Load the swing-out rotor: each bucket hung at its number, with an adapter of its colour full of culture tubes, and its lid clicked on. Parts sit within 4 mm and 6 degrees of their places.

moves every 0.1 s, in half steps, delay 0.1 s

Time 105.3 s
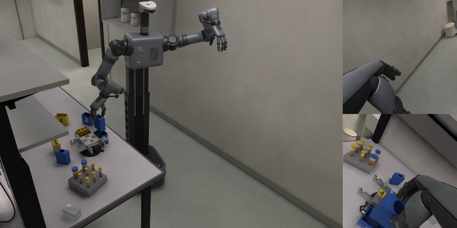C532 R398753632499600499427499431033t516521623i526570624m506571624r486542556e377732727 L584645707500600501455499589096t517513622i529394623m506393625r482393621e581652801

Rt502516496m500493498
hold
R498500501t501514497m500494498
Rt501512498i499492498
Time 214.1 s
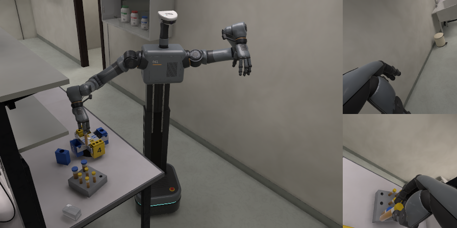C532 R387735581499600498549499413012t516531623i525560624m506560624r486543556e383711686 L602645611500600501478499598096t517513622i529394623m506393625r482393621e622652703

R442498604
R443502606
R441504606t502515496i499493498
R441504606t502514496m500493497
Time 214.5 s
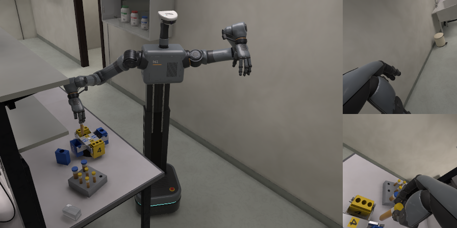C532 R375735604499600498549499413012t516531623i525560624m506560624r486543556e386712705 L603645611500600501478499598096t517513622i529394623m506393625r482393621e622652703

R443506606
R447510598t501513496i500493498m500494497
R452512588t501512496
R464516566i500494498
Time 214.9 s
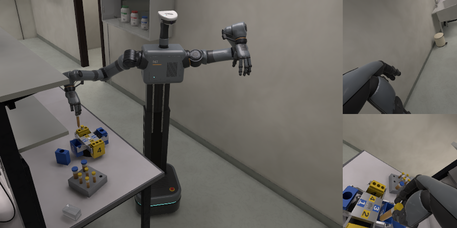C532 R362737627499600498549499413013t516531623i525560625m506560624r486543556e391711719 L602645612500600501478499598096t517513622i529394623m506393625r482393621e622652703

R477516541m500494498
R489512518
Rt501514495i499493497m500493497
R500502500500502500500t501512496
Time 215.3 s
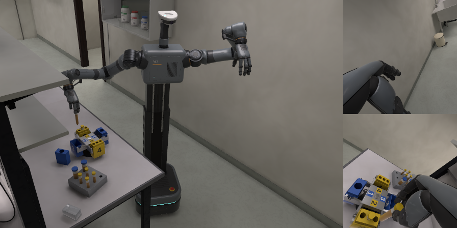C532 R360739630500600499549499413012t516531623i525560624m506561624r486543556e393711722 L602645611500600501478499598096t517513622i529394623m506393625r482393621e622652703

R500500500t501509498i500495499m500495498
R500498500500500500500t502511497i500494499m500494498
Rt502512497i500494498
R500500500
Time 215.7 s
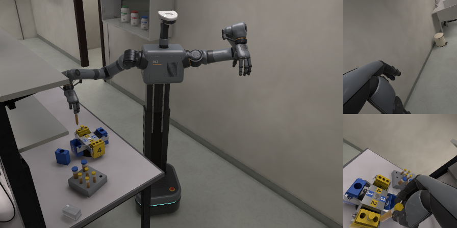C532 R360738630500600499549499413013t516531623i525560625m506560625r486543556e393711722 L603645611500600501478499598096t517513622i529394623m506393625r482393621e622652703

Rt501511497m500495498
Ri500495498
hold
hold
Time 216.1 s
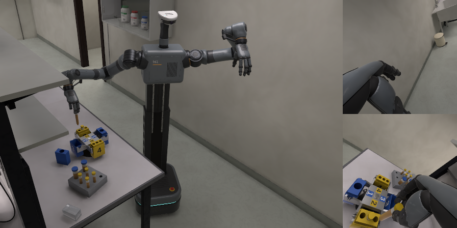C532 R360739630500600499549499413013t516531623i525560624m506560625r486543556e393711722 L603645611500600501478499598096t517513622i529394623m506393625r482393621e622652703

hold
hold
hold
hold
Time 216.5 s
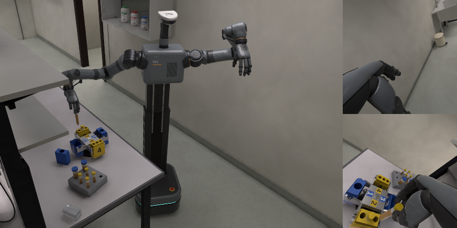C532 R360739630500600499549499413013t516531623i525560624m506560625r486543556e393711722 L603645611500600501478499598096t517513622i529394623m506393625r482393621e622652703

hold
hold
hold
hold
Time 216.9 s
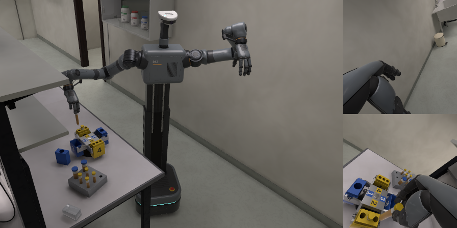C532 R360739630500600499549499413013t516531623i525560624m506560625r486543556e393711722 L603645611500600501478499598096t517513622i529394623m506393625r482393621e622652703

R506504498499500498500
R509508495497500497500
R507520496497500497500
R502532499
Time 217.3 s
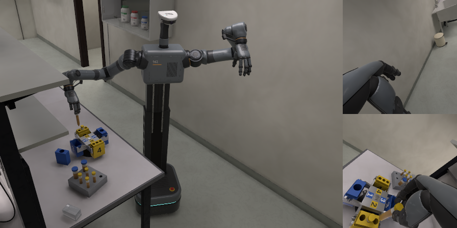C532 R362741630502600497549497413013t516531623i525560624m506560625r486543556e394713722 L603645611500600501478499598096t517513622i529394623m506393625r482393621e622652703

R500538500
R500540500
R500532500
R500526500
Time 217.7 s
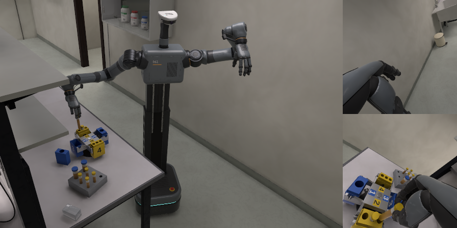C532 R361749630502600497549497413013t516531623i525560624m506560625r486543556e396715722 L602645611500600501478499598096t517513622i529394623m506393625r482393621e622652703

R500536500
R500548500
R502554499
R500556500
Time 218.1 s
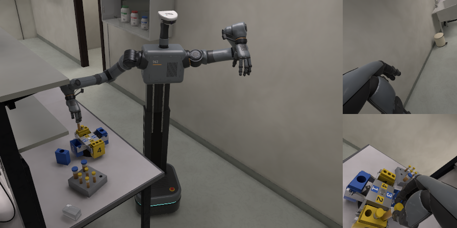C532 R362759630502600497549497413013t516531623i525560624m506560625r486543556e398717721 L603645611500600501478499598096t517513622i529394623m506393625r482393621e622652703

R500556500
R500554500
R500538500
R503520501
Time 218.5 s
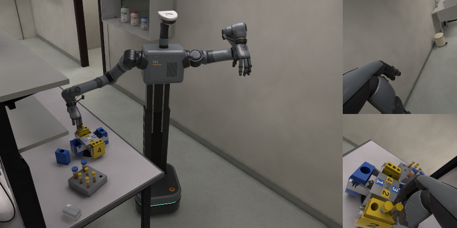C532 R361770630502600497549497413013t516531623i525560624m506560625r486543556e400720720 L602645611500600501478499598096t517513622i529394623m506393625r482393621e622652703

hold
hold
Rt502512497i500494499m500493497
hold
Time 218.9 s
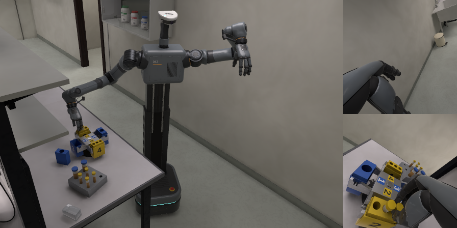C532 R362770630502600497549497413013t517531623i525560624m506560624r486543556e400720720 L603645611500600501478499598096t517513622i529394623m506393625r482393621e622652703

hold
Rm500494497
Rt501509498i500496499m500495498
R500502500t500503499i500499499m500498499
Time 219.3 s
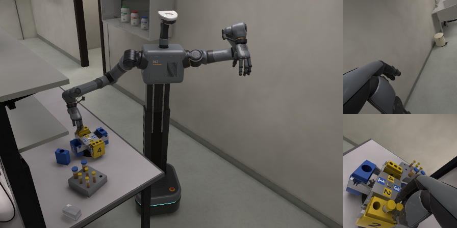C532 R362770630502600497549497413013t517531623i525560625m506560624r486543556e400720720 L603645611500600501478499598096t517513622i529394623m506393625r482393621e622652703

R500504500t500499500i500501500m500501500
Rt500499500i500501500m500501500
R498498501t500498500i500502500m500502500
R498484501t500498500i500503500m500503500
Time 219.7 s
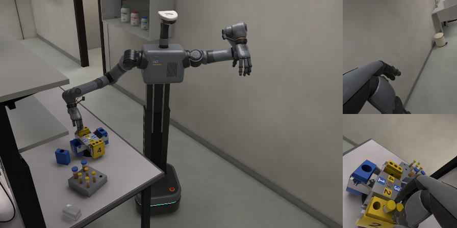C532 R362770630502600497549497413018t516528623i525562625m506562624r486543556e400720720 L603645611500600501478499598096t517513622i529394623m506393625r482393621e622652703

R499468496t500494500i501508500m500508500r500499502
R493458477500508500500t500489500i501512500m500512500r500499505
R485456452502518499500t500485500i501515500m500515500r500497506
R476468422503528501500t500483500i502516500m500516500r500498506
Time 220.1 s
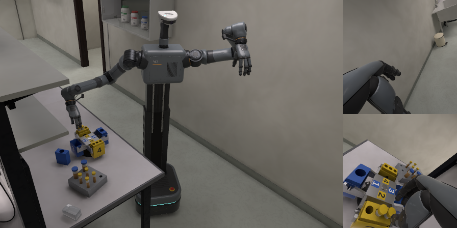C532 R360762625502600498543497410040t516518623i526574625m506575625r487541561e397719718 L603645612500600501478499598096t517513622i529394623m506393625r482393621e622652703

R469484401501538502500i501512500m500513500r500499505
R466494391500546500500t500494500m500507500r500500504e488520420
R466502389503548501500i500503500
R466514391503548501500
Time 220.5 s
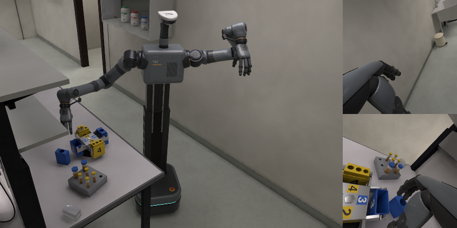C532 R353760602501600499512499401063t516507623i527586625m506587625r487540566e394722701 L602645611500600501478499598096t517513622i529394623m506393625r482393621e622652703

R471528398501546502500
R477548419499540503500
R485562444499530503500
R493556471501518502500
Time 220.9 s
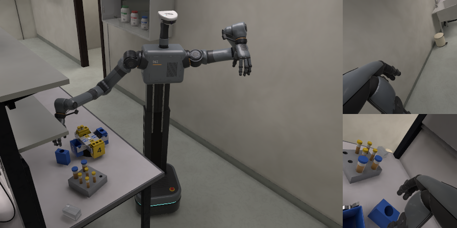C532 R347770584501600499483500402064t516506623i527587625m506587625r487540567e395725684 L603645611500600501478499598096t517513622i529394623m506393625r482393621e622652703

R497540490501510502500
R500522500
hold
R501502502
